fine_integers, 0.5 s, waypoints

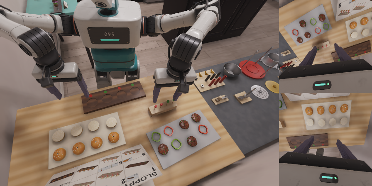R 456 -146 240, 0 0 -100, 4 -100 0, 101. L 496 242 254, 0 0 -100, 7 -100 0, 78. Base. Camera 774 89 736, -54 8 -84, 7 100 5
45600,-14551,23951,-31389,-634,60,10093,49636,24151,25396,31382,1023,-39,7785,0,0,0

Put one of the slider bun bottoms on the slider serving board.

51166,-21227,15544,-31377,-1951,2,7374,55374,31737,17652,31287,2951,96,7026,-1,1,-3
